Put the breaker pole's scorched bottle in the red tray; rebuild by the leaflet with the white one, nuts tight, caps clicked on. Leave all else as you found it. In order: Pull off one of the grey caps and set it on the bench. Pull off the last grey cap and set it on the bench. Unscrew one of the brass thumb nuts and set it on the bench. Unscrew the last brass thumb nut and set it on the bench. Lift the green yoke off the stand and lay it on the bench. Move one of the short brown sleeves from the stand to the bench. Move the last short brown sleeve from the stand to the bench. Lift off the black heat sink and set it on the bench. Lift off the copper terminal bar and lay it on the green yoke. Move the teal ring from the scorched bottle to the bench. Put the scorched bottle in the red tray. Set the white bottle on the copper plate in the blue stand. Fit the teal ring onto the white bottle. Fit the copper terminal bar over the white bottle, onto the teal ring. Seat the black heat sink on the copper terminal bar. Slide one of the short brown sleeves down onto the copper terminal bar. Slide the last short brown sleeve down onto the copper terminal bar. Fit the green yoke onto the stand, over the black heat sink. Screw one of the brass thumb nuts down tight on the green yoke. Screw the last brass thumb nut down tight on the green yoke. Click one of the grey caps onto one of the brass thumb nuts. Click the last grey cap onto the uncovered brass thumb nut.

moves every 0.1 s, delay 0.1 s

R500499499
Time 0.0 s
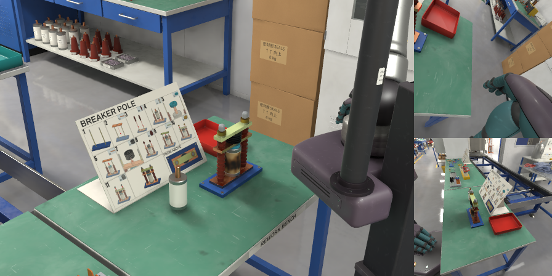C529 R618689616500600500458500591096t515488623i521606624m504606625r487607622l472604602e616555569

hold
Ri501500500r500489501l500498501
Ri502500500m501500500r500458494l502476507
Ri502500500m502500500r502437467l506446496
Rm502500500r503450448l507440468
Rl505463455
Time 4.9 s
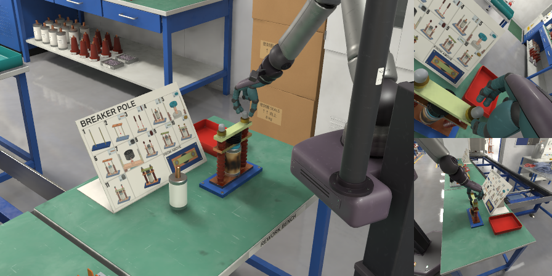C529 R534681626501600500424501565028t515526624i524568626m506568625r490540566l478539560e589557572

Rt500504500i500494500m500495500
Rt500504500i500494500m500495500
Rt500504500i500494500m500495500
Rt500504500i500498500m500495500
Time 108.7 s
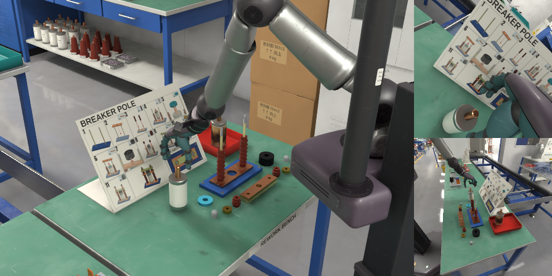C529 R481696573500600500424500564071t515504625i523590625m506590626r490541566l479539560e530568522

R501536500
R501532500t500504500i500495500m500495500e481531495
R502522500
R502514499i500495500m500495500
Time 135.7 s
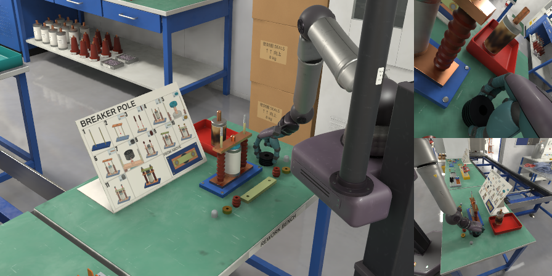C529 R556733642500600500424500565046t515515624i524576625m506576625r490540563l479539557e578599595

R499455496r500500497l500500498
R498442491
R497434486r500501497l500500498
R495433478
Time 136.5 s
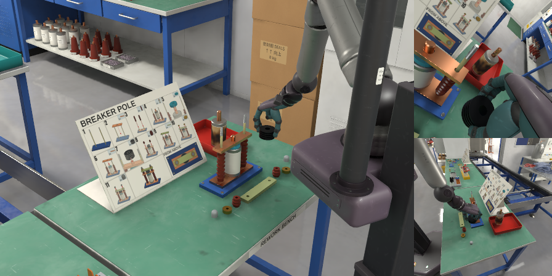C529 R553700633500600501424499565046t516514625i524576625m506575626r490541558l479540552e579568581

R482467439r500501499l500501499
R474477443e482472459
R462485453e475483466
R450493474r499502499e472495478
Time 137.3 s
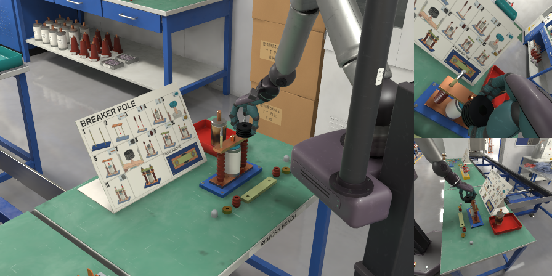C529 R530687611500600500424500564046t516514625i524576625m506575626r490543556l478542551e568555562

R489501509e497507506
hold
hold
hold
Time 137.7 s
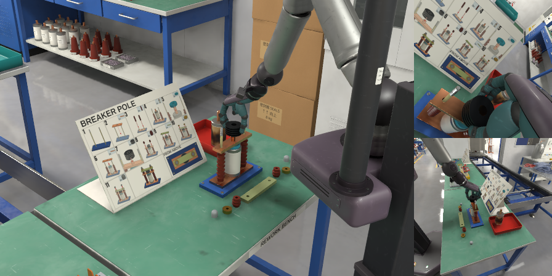C529 R524688615500600500424500565046t516514625i524576625m506575626r489543556l478542551e566558565

hold
R501502500
R501505501
R501507501
R501508501
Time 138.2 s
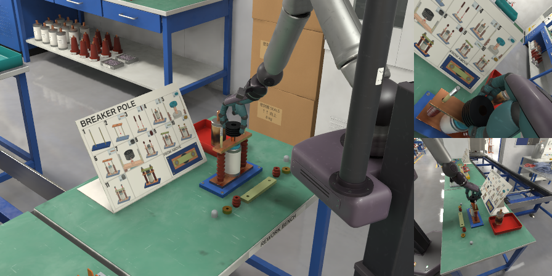C529 R524689615500600500424500564046t516514625i524576625m506575626r489543556l478542551e565559565

R501509500
R501509499
R501509499
R501509500t500518498i499492499m500491498
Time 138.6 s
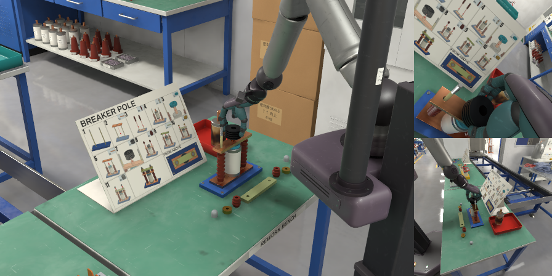C529 R524692615500600500424500564046t516514625i524576625m506575626r489543556l478542551e563561566

R501508500t500506500i499497500m500497500
R501506500t500499500i500501500m500501500
Rt500497500i500503500m500503500
Rt500496500i500505500m500505500
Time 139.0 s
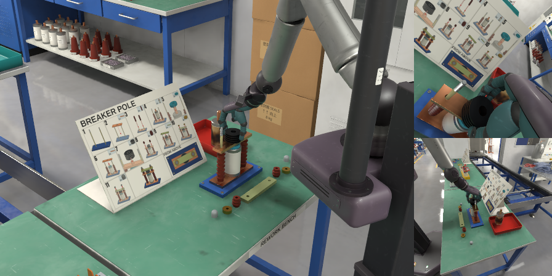C529 R524695616500600500424500565049t516512625i524576626m506575626r489543556l478542551e561563567

Rt500490500i500512500m500513500r500498504l500499504
Rt500493500i500510500r500499503l500499503
Rt499497499m500507499r500498507l501498506
Rr500499504l501500503
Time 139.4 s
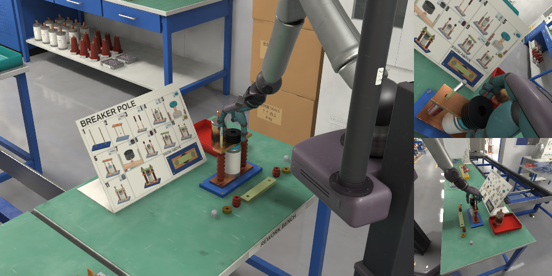C529 R524695616500600500424500565068t516504625i524587626m506587626r490542559l478541554e561563567

R502495499t500501500r500500504l500500503
R502486498t500501500r500500502l500500502
R506472495t500513500i500489500m500488500r500499503l501499503
R513456490t500512500l501499502
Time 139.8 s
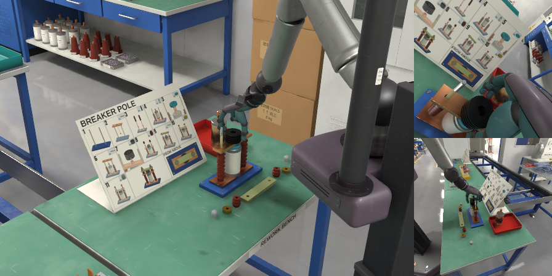C529 R524694615500600500424500564069t515505624i524588625m506589625r490541564l478540558e562562567

R521457478t500511500i500489500m500488500
R527471464t500503500i500499500m500499500
R524499451499500500500t500509499i499496499m500496499r500501498l500500498
R513524447t500499500i500498500m500499500r500500501l501500500
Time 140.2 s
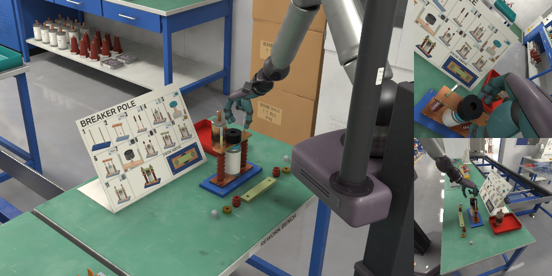C529 R529682610500600501424499565044t515517624i524577626m506576625r490540566l479539560e571552559

R502543448t500506499i500494499m500494499r500500499l500500499
R494552452t500499500i500501500m500501500r500500501l500500501
R491557455t500508499i500497500m500497500r500500499l500500499e431548494
R490559457t500498501i500501501m500501501r500500501l500500501
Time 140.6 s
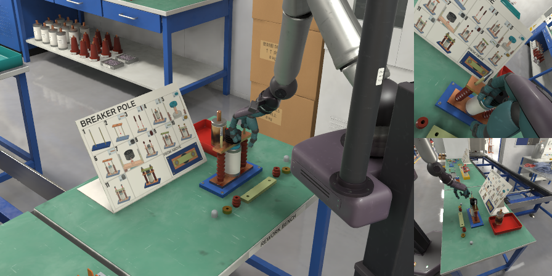C529 R531692593500600499424500565036t515522624i524573625m506573625r490540565l478539559e557556555

R491561462
R492564469501500500500i500501500
R495559478t500498500
R498548487l501500500
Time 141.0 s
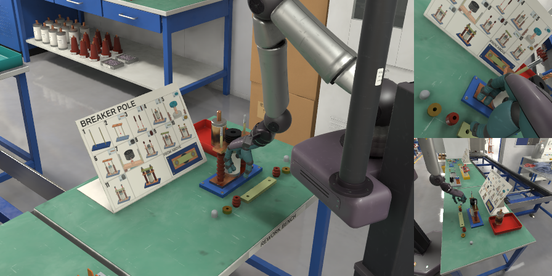C529 R527712580500600499424500565038t515521625i524574626m506573625r490540566l478539560e537575554

R500532493
hold
hold
hold
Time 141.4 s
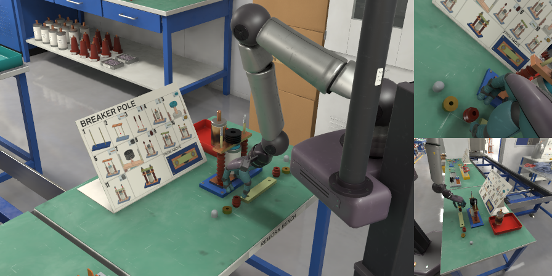C529 R526725577500600500424500565039t515520625i524574625m506573626r490540566l479539560e530589555

R501500500
hold
R501501500
R502505499
R502511499
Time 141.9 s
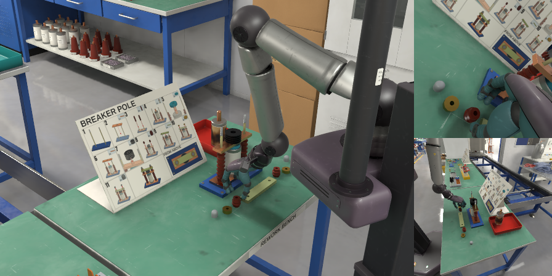C529 R526726577500600500424500565039t515520625i524574625m506573626r490540566l479539560e529589556

R502515499
R501517500t500506500i500495500m500495500
R501514500
R501510500i500495500m500494500
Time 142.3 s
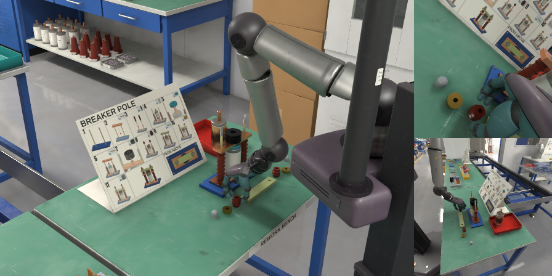C529 R526731577500600500424500565034t515523625i524571625m506571626r490540566l479539560e528594557

Rt500505500i500495500m500494500
Rt500504500i500495500m500494500
Rt500505500i500495500m500494500
Rt500502500i500495500m500497500
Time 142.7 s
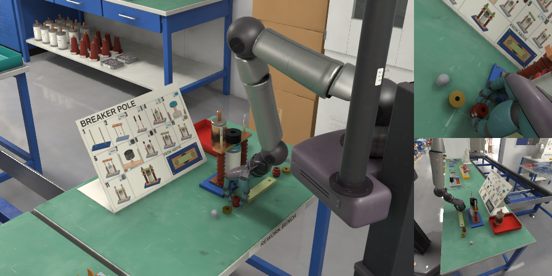C529 R526733577500600500424500565021t515528625i524564625m506564626r490540566l479539560e528597557

Rt500500499i500495500m500500499
Rt500505498i500498499m500497498
Rt501512497i499497499m500494498r500500498l500500498
Rr500500497l501500497
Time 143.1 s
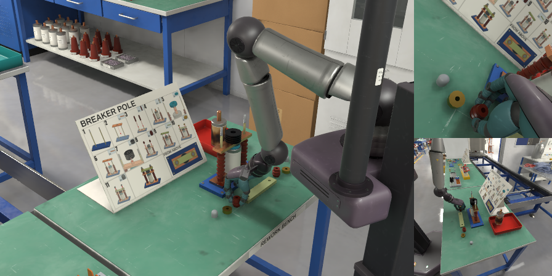C529 R526733577500600500424500565020t515528624i524562625m506563625r490540566l479539560e528597557

Rt501513497i499496498m500494498r500500497
Ri499494498m500493497r500500497l501501497
R501496500r500500497e498497496
R501489500i499495499r500500497l500500498
